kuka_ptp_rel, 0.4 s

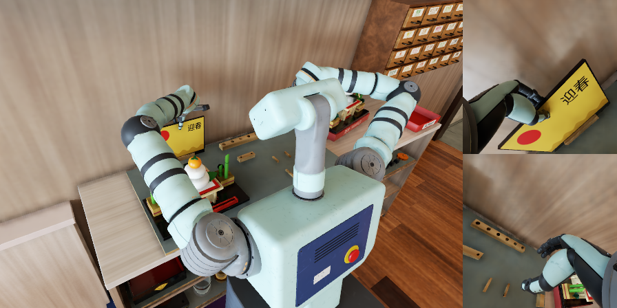R joints 140 98 -108 121 -125 91 -137, 502 -329 1055, 0 0 -100, 94 -34 0, 56, tips 12 5 104, 18 73 105, 4 74 106. L joints 122 37 -102 71 -117 65 -131, 693 40 981, 7 0 -100, -100 1 -7, 2, tips 13 -33 104, 20 -47 105, 6 -47 105. Torso joints 163. Base. Camera -181 393 1584, 64 -45 -62, -54 -84 5

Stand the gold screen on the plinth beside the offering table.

R: PTP_REL {A1 0.04, A2 0.07, A3 0.01, A4 0.08, A5 -0.03, A6 0.05, A7 0.00}
R: GRIP(56.4)
L: PTP_REL {A1 1.17, A2 0.33, A3 0.29, A4 -0.49, A5 1.15, A6 1.01, A7 -1.72}
L: GRIP(0.0)
L: SET_middle({middle_x -0.3, middle_y 1.3, middle_z -0.5})
